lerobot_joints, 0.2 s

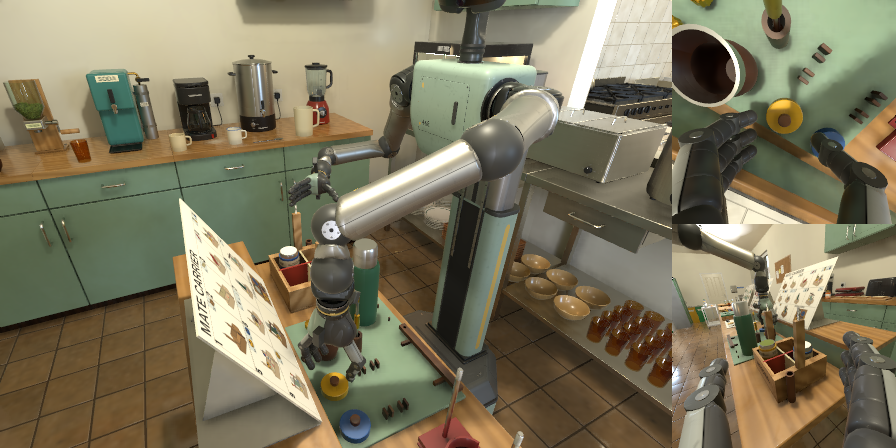R joints -21 36 13 111 -53 28 115, 449 -198 188, 50 87 -3, 87 -50 -1, 126, tips 0 -75 145, 23 74 147, 0 74 147, -23 74 147. L joints 93 33 -124 60 -63 18 60, 640 356 84, -1 -1 -100, -49 87 0, 62, tips 0 41 145, 23 -38 146, 0 -39 147, -23 -39 147. Torso joints 771. Base. Camera 851 810 682, -38 -79 -48, -90 43 0
{"right_j1.pos": -20.8, "right_j2.pos": 35.6, "right_j3.pos": 13.1, "right_j4.pos": 111.5, "right_j5.pos": -53.1, "right_j6.pos": 27.6, "right_j7.pos": 115.3, "right_grip.pos": 100, "right_thumb_x.pos": 0.0, "right_thumb_y.pos": -75.3, "right_thumb_z.pos": 145.1, "right_index_x.pos": 23.0, "right_index_y.pos": 73.6, "right_index_z.pos": 146.7, "right_middle_x.pos": 0.0, "right_middle_y.pos": 73.6, "right_middle_z.pos": 146.7, "right_ring_x.pos": -23.0, "right_ring_y.pos": 73.6, "right_ring_z.pos": 146.7, "left_j1.pos": 93.1, "left_j2.pos": 33.2, "left_j3.pos": -123.6, "left_j4.pos": 60.1, "left_j5.pos": -62.8, "left_j6.pos": 17.9, "left_j7.pos": 60.0, "left_grip.pos": 49, "left_thumb_x.pos": 0.0, "left_thumb_y.pos": 40.6, "left_thumb_z.pos": 144.5, "left_index_x.pos": 23.0, "left_index_y.pos": -38.4, "left_index_z.pos": 146.1, "left_middle_x.pos": 0.0, "left_middle_y.pos": -39.1, "left_middle_z.pos": 146.5, "left_ring_x.pos": -23.0, "left_ring_y.pos": -39.2, "left_ring_z.pos": 146.6, "t1.pos": 771.4, "forward.pos": 0.0, "left.pos": 0.0, "turn_left.pos": 0.0}

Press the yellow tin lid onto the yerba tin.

{"right_j1.pos": -20.9, "right_j2.pos": 35.6, "right_j3.pos": 13.2, "right_j4.pos": 111.6, "right_j5.pos": -53.1, "right_j6.pos": 27.6, "right_j7.pos": 115.3, "right_grip.pos": 100, "right_thumb_x.pos": 0.0, "right_thumb_y.pos": -75.3, "right_thumb_z.pos": 145.1, "right_index_x.pos": 23.0, "right_index_y.pos": 73.6, "right_index_z.pos": 146.8, "right_middle_x.pos": 0.0, "right_middle_y.pos": 73.6, "right_middle_z.pos": 146.8, "right_ring_x.pos": -23.0, "right_ring_y.pos": 73.6, "right_ring_z.pos": 146.8, "left_j1.pos": 91.9, "left_j2.pos": 33.2, "left_j3.pos": -123.2, "left_j4.pos": 59.7, "left_j5.pos": -61.8, "left_j6.pos": 17.2, "left_j7.pos": 60.0, "left_grip.pos": 49, "left_thumb_x.pos": 0.0, "left_thumb_y.pos": 40.6, "left_thumb_z.pos": 144.6, "left_index_x.pos": 23.0, "left_index_y.pos": -37.9, "left_index_z.pos": 145.9, "left_middle_x.pos": 0.0, "left_middle_y.pos": -39.5, "left_middle_z.pos": 146.6, "left_ring_x.pos": -23.0, "left_ring_y.pos": -39.4, "left_ring_z.pos": 146.8, "t1.pos": 771.2, "forward.pos": 0.1, "left.pos": 0.0, "turn_left.pos": 0.0}
